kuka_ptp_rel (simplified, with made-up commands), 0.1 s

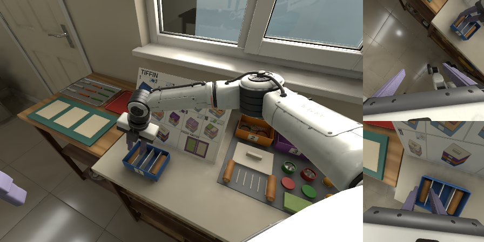R joints 79 17 -98 73 79 -61 100, 570 -25 58, 20 20 -96, -62 -73 -28, 37. L joints -29 130 41 121 -58 77 -129, 362 251 295, 0 0 -100, 0 -100 0, 128. Torso joints 392. Base. Head -24 44. Camera 145 -33 585, 66 -29 -70, -41 -91 0

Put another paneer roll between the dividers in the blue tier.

R: PTP_REL {A1 0.76, A2 1.97, A3 0.53, A4 2.65, A5 0.54, A6 -0.98, A7 0.38}
L: PTP_REL {A1 0.04, A2 0.05, A3 0.04, A4 0.07, A5 0.03, A6 -0.01, A7 0.10}
